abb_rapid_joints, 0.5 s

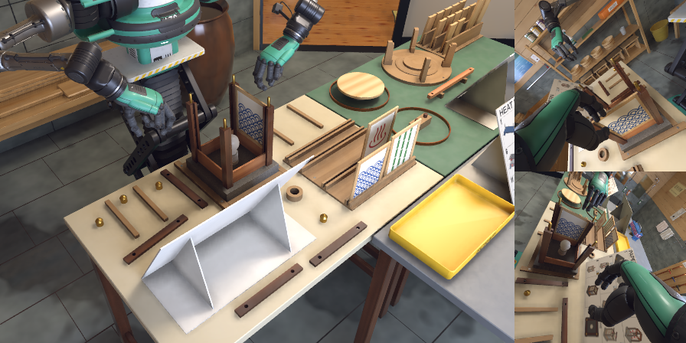R joints 79 79 -66 107 113 -72 -39, 433 -278 323, -1 0 -100, 41 91 -1, 38, tips 15 21 124, 24 73 125, 6 73 125, -10 40 66, -21 39 59. L joints 86 61 -83 111 119 -60 -49, 410 103 279, -1 -13 -99, 1 99 -13, 18, tips 16 -33 123, 23 -67 125, 5 -64 124, -10 -41 66, -22 -39 60. Torso joints 324. Base. Camera 1241 -667 980, -55 49 -67, 66 75 1
T_ROB_R: MoveAbsJ [78.9,79.2,-66.0,107.5,113.5,-72.0,-39.1], vmax, fine, tool0;
T_ROB_R: g_MoveTo 37.6;
T_ROB_R: Set_thumb [15.4,20.6,124.2];
T_ROB_R: Set_index [23.7,73.2,125.3];
T_ROB_R: Set_middle [6.1,73.3,125.3];
T_ROB_R: Set_ring [-10.0,40.2,65.9];
T_ROB_R: Set_little [-21.1,38.7,59.3];
T_ROB_L: MoveAbsJ [86.0,60.9,-83.2,110.6,119.5,-60.1,-49.5], vmax, fine, tool0;
T_ROB_L: g_MoveTo 17.7;
T_ROB_L: Set_thumb [16.1,-32.7,123.3];
T_ROB_L: Set_index [23.0,-66.7,125.0];
T_ROB_L: Set_middle [5.3,-64.2,124.1];
T_ROB_L: Set_ring [-9.8,-40.7,65.7];
T_ROB_L: Set_little [-21.5,-39.3,59.6];
Set_torso [324.0];
Set_base [0.0,0.0,0.0];

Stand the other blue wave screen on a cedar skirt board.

T_ROB_R: MoveAbsJ [78.8,79.1,-66.1,107.5,113.4,-71.8,-39.1], vmax, fine, tool0;
T_ROB_R: g_MoveTo 37.7;
T_ROB_R: Set_thumb [15.4,20.4,124.2];
T_ROB_R: Set_index [23.5,73.3,124.8];
T_ROB_R: Set_middle [5.4,73.7,124.8];
T_ROB_R: Set_ring [-10.0,40.3,65.6];
T_ROB_R: Set_little [-20.8,38.7,59.3];
T_ROB_L: MoveAbsJ [88.3,61.9,-86.6,100.3,109.8,-53.6,-31.8], vmax, fine, tool0;
T_ROB_L: g_MoveTo 23.3;
T_ROB_L: Set_thumb [14.8,-27.9,124.5];
T_ROB_L: Set_index [23.8,-66.2,125.7];
T_ROB_L: Set_middle [5.6,-65.4,125.1];
T_ROB_L: Set_ring [-9.8,-40.7,65.8];
T_ROB_L: Set_little [-21.4,-39.3,59.7];
Set_torso [325.1];
